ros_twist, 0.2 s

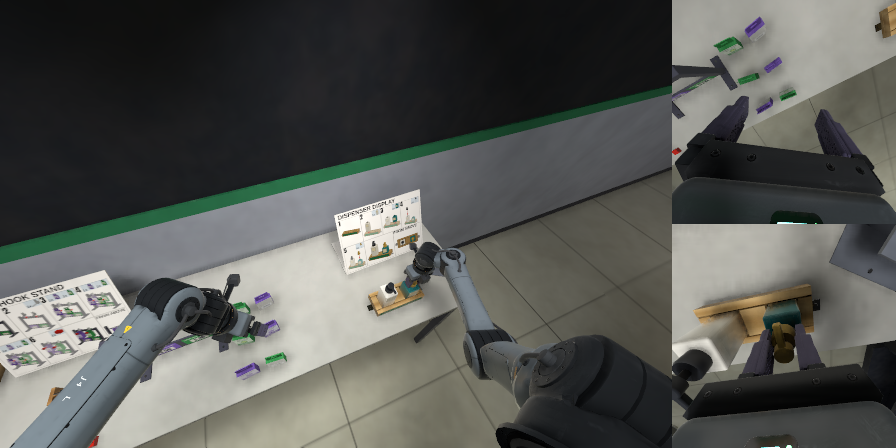R 317 -572 118, 0 0 -100, -39 -92 0, 32. L 524 -9 345, 8 -17 -98, -86 -51 2, 94. Base. Camera 215 -52 1027, 46 -43 -78, -68 -73 0

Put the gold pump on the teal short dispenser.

right_twist: {linear: {x: 0.000, y: 0.001, z: -0.013}, angular: {x: 0.00, y: 0.00, z: 0.00}}
right_gripper: {position: 0.000}
left_twist: {linear: {x: 0.000, y: 0.000, z: 0.000}, angular: {x: 0.00, y: 0.00, z: 0.00}}
left_gripper: {position: 0.094}
cmd_vel: {linear: {x: 0.000, y: 0.000}, angular: {z: 0.00}}
